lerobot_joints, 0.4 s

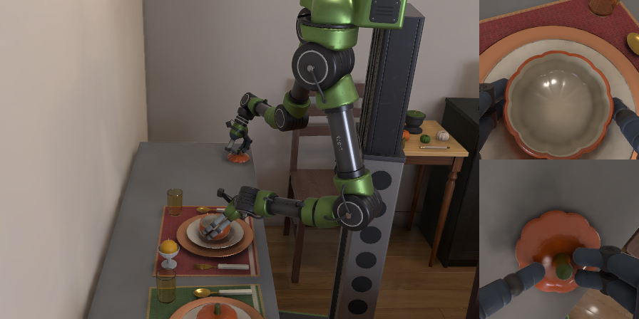R joints 59 14 72 33 -93 68, 364 -600 790, 0 -14 -99, -64 -76 11, 26, tips 0 -22 129, 12 21 131, -12 21 131. L joints -28 -27 106 50 -46 59, 363 20 813, 61 -20 -77, -31 -95 0, 97, tips 0 58 145, 12 -56 147, -12 -57 147. Torso joints 696. Base. Camera 147 1464 1768, 9 -89 -44, -99 -12 4
{"right_j1.pos": 59.4, "right_j2.pos": 14.0, "right_j3.pos": 71.6, "right_j4.pos": 33.4, "right_j5.pos": -93.0, "right_j6.pos": 68.4, "right_grip.pos": 20, "right_thumb_x.pos": 0.0, "right_thumb_y.pos": -21.6, "right_thumb_z.pos": 129.3, "right_index_x.pos": 11.5, "right_index_y.pos": 21.0, "right_index_z.pos": 130.9, "right_middle_x.pos": -11.5, "right_middle_y.pos": 21.2, "right_middle_z.pos": 130.9, "left_j1.pos": -27.7, "left_j2.pos": -27.4, "left_j3.pos": 106.2, "left_j4.pos": 50.3, "left_j5.pos": -45.7, "left_j6.pos": 59.3, "left_grip.pos": 77, "left_thumb_x.pos": 0.0, "left_thumb_y.pos": 57.9, "left_thumb_z.pos": 145.5, "left_index_x.pos": 11.5, "left_index_y.pos": -56.0, "left_index_z.pos": 146.6, "left_middle_x.pos": -11.5, "left_middle_y.pos": -57.3, "left_middle_z.pos": 147.1, "t1.pos": 695.8, "forward.pos": 0.0, "left.pos": 0.0, "turn_left.pos": 0.0}

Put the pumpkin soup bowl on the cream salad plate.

{"right_j1.pos": 59.4, "right_j2.pos": 14.0, "right_j3.pos": 71.6, "right_j4.pos": 33.4, "right_j5.pos": -93.0, "right_j6.pos": 68.4, "right_grip.pos": 10, "right_thumb_x.pos": 0.0, "right_thumb_y.pos": -15.4, "right_thumb_z.pos": 129.2, "right_index_x.pos": 11.5, "right_index_y.pos": 13.6, "right_index_z.pos": 130.8, "right_middle_x.pos": -11.5, "right_middle_y.pos": 13.8, "right_middle_z.pos": 130.8, "left_j1.pos": -27.3, "left_j2.pos": -28.7, "left_j3.pos": 111.7, "left_j4.pos": 47.5, "left_j5.pos": -48.9, "left_j6.pos": 63.3, "left_grip.pos": 89, "left_thumb_x.pos": 0.0, "left_thumb_y.pos": 66.6, "left_thumb_z.pos": 145.6, "left_index_x.pos": 11.5, "left_index_y.pos": -66.4, "left_index_z.pos": 146.9, "left_middle_x.pos": -11.5, "left_middle_y.pos": -66.7, "left_middle_z.pos": 147.3, "t1.pos": 695.9, "forward.pos": 0.1, "left.pos": 0.1, "turn_left.pos": 0.0}
